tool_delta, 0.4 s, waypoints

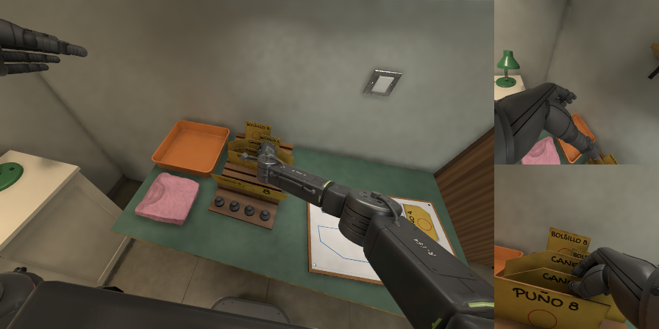R 48 601 536, -29 83 48, 48 -31 82, 0, tips 12 34 104, 20 43 105, 5 44 105, -8 33 51, -18 33 46. L -270 124 318, 55 46 69, 81 -11 -58, 81, tips 13 10 103, 18 -89 104, 3 -89 105, -11 -90 102, -24 -88 86. Base. Camera 1559, 0 79 62, 100 0 0

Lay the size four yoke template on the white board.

R526515452501499499501t502514494i498493497m499491496r500501498l500501497 L500501501500500500500 B500500500
